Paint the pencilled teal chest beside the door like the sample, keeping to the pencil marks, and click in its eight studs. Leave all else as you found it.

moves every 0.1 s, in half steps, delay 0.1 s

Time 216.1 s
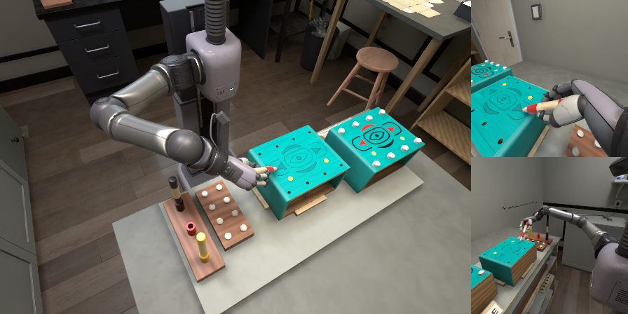C554 R523629337558566549564500423012t513526604i520550605m506550605r492536547e424623375

R516498507
R520498506
R522500505
R524500504
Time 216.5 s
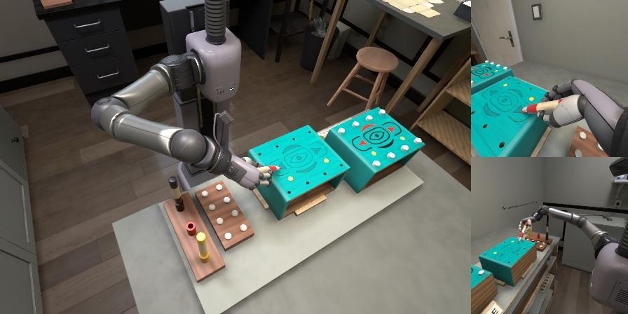C554 R524629337558566549564500423012t513526604i520550605m506550605r492536547e424623374

R522500501
R519498500
R511498503
R500498507
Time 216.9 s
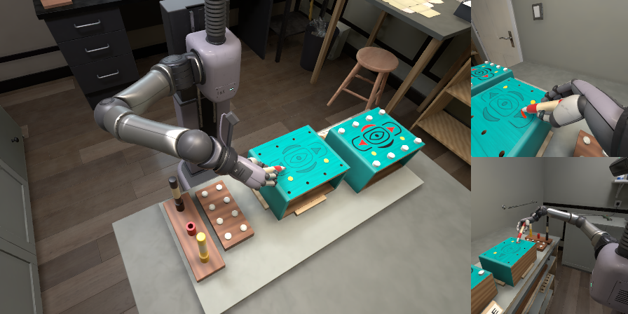C554 R528629337558566549564500423012t513526604i520550605m506550605r492536547e427622373

R493498511
R491498515
R493498519
R493500519
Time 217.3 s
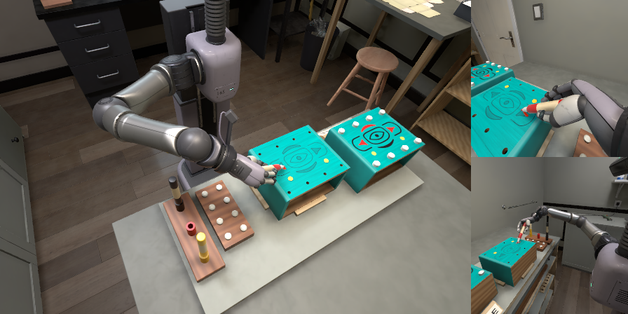C554 R527629339558566549564500423012t513526604i520550605m506550605r492536547e426622374

R494500518
R496498516
R498498508
R496498498
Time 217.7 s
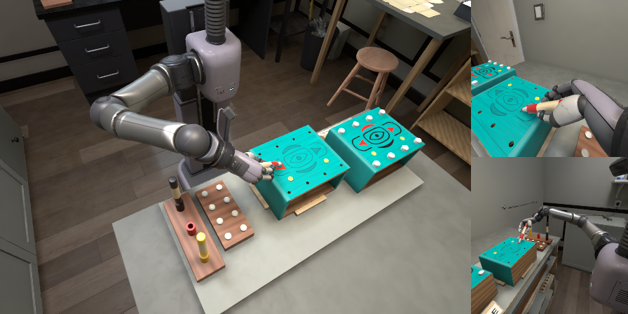C554 R526629341558566549564500423012t513526604i520550605m506550605r492536547e424622375

R495500489
R492500484
R490498483
R488498484
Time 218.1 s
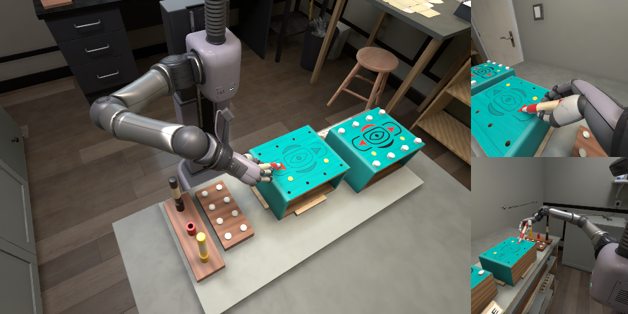C554 R525629340558566549564500423012t513526604i520550605m506550605r492536547e424622375

R487498487
R489498490
R500498500
R511500507
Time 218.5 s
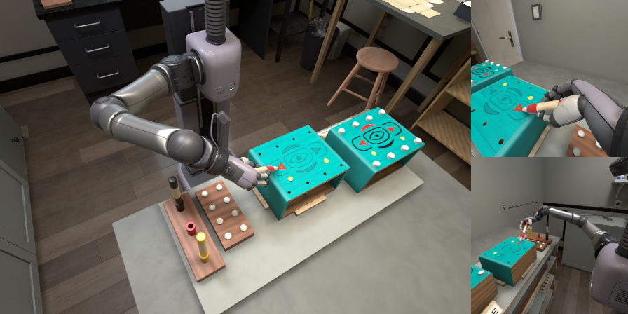C554 R523629337558566549564500423012t513526604i520550605m506550605r492536547e424623375

R517500513
R518500510
R516498507
R515498505
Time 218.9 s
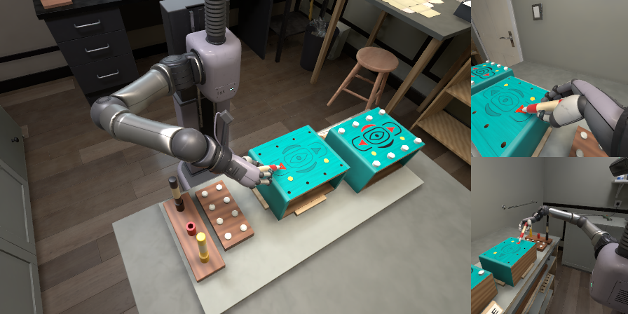C554 R525629338558566549564500423012t513526604i520550605m506550605r492536547e424622374

R510498508
R502500511
R495500508
R493498500
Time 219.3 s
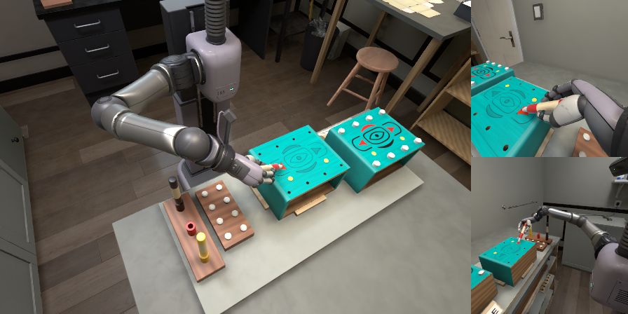C554 R526629339558566549564500423012t513526604i520550605m506550605r492536547e425622374

R492498495
R493498493
R496494498
R502490503e503504498
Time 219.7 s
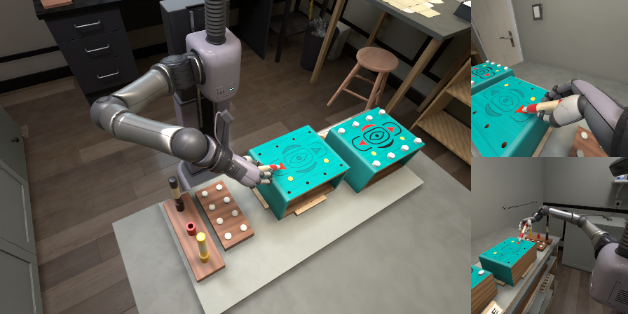C554 R525629338558566549564500423012t513526604i520550605m506550605r492536547e424622375

R519486516
R539486530
R566484546
R587488562
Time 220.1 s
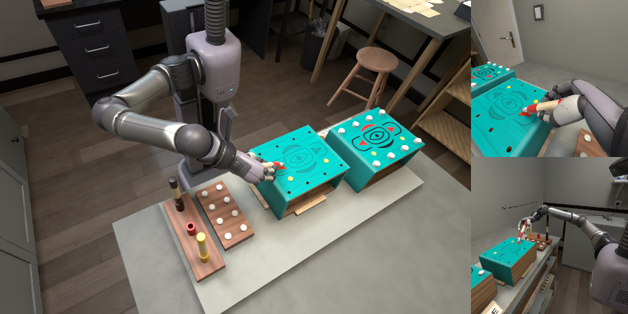C554 R528628341558566549564500423012t513526604i520550605m506550605r492536547e425622374

R599494571e552476482
R598500572e553476484
R581504560e546486486
R560506545
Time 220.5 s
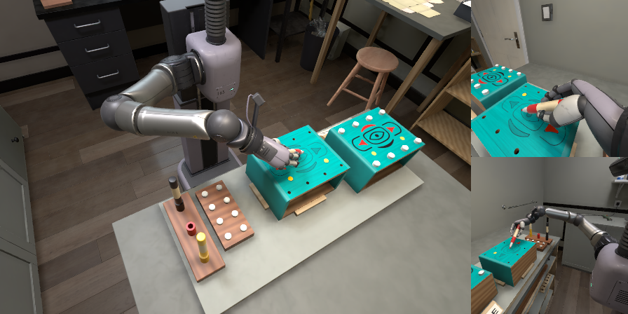C554 R543627351557566549564500423012t513526604i520550605m506550605r492536547e433618371

R536504527
R518502515t503514496i498491497m499494497r500501500
hold
hold
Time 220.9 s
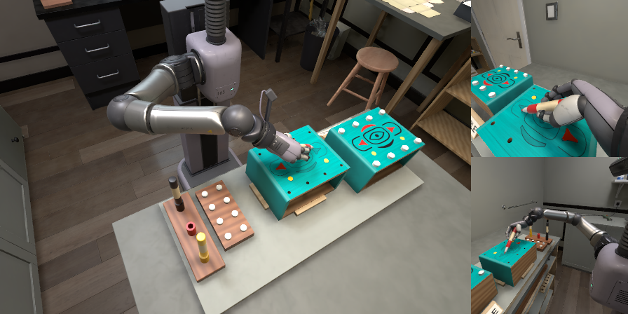C554 R549628355558566549564500423012t513526604i520550605m505550605r492536547e438617370

hold
R502504503i499490497
R503508505
R500510504t501515495
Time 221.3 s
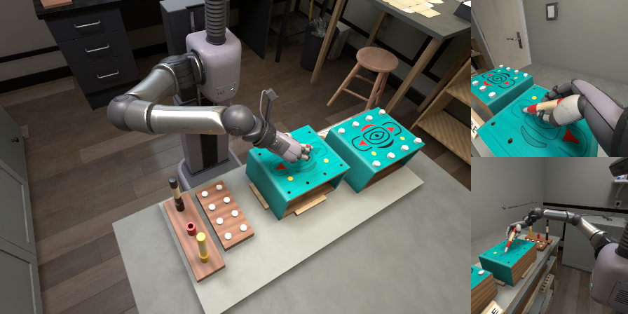C554 R550628355558566549564500423012t514526604i520550605m505549605r492537547e438616370

R499508503
R502504499
R507502496
R509500492
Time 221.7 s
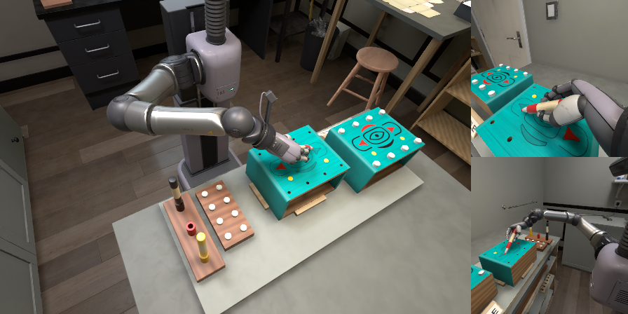C554 R550629355558566549564500423011t513526604i521550605m505549605r492537547e438617370

R512500488
R511500487
R511500487
R508500486
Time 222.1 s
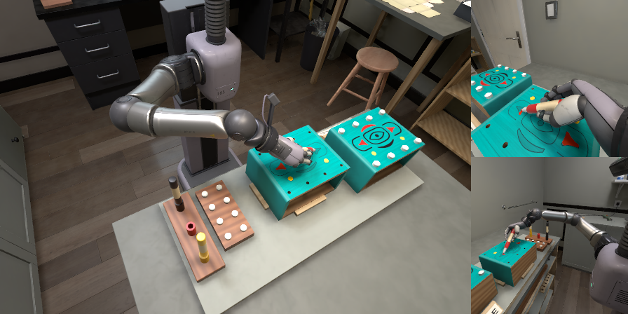C554 R551629353558566549564500423011t513526604i521550605m505549605r492537547e439617369

R505498490
R505498497
R503498505
R505500511
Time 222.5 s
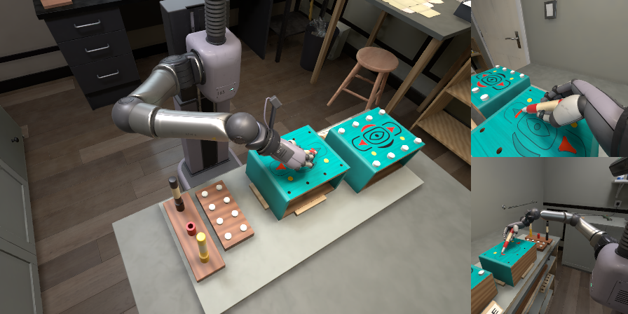C554 R552629351558566549564500423011t513526604i521550605m505549605r492537547e441617369

R506500513498500501500
R509500515
R510498517
R513498518
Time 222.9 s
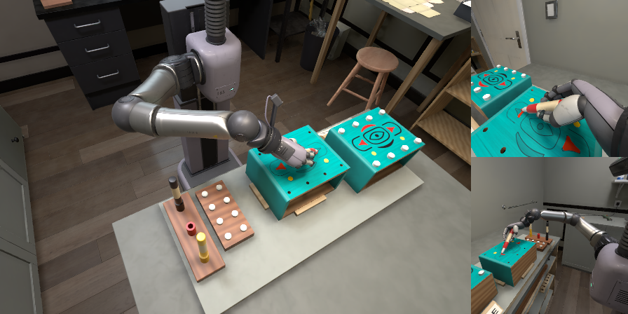C554 R552629353558566548564500423011t513526604i521550606m505549605r492537547e441617369

R513498518
R514500515
R513500513i497490496m500495499
R504500507
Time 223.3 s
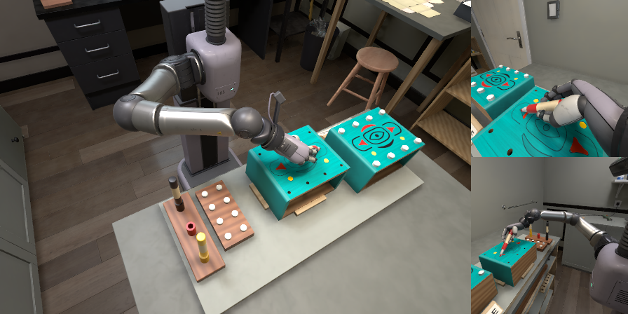C554 R555629355558566548564500423011t513526604i521550606m505549605r492537547e442616369

R497500502
R487500498
R483500499
R478498499
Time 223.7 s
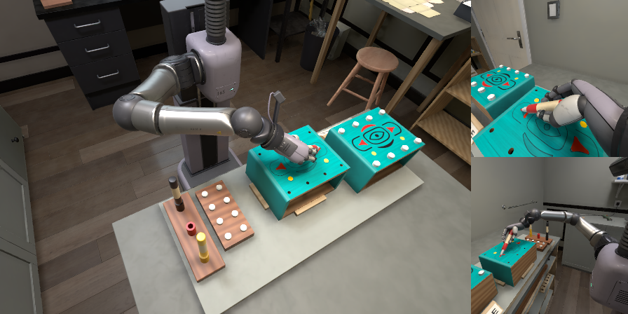C554 R554629356558566548564500423012t513526604i519550605m505550606r491537547e442615369

R479498501
R480498503
R484500505
R498500501
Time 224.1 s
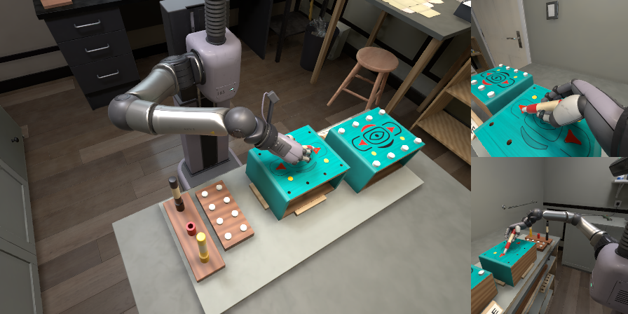C554 R550629355558566548564500423012t513526604i519550605m505550606r491537547e439616370

R511500495
R517500490e517506494
R516500488t500514496
R511500495
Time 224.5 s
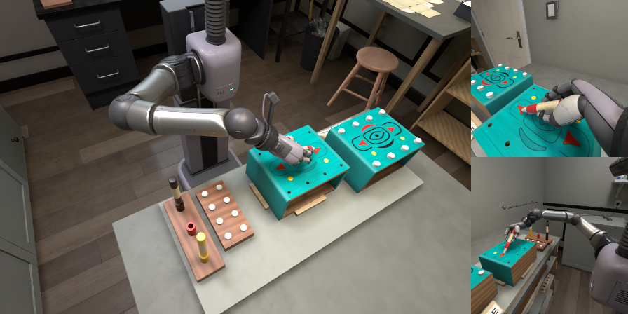C554 R551629354557566548564500423012t513526604i519550605m505549606r491537547e439616370

R509498504
R510500513
R513500513
R507500507
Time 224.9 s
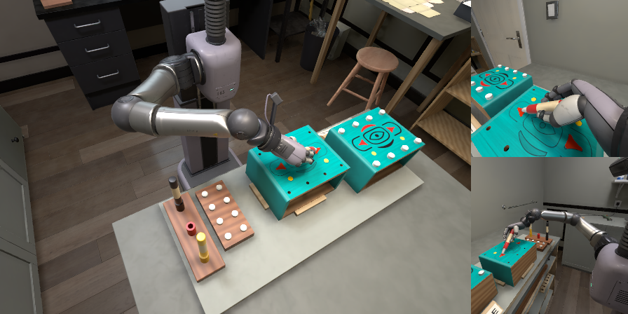C554 R552629354558566548564500423012t513525604i519550605m505549606r491537547e441616369

R498498501
R490498499
R488498500
R492494502
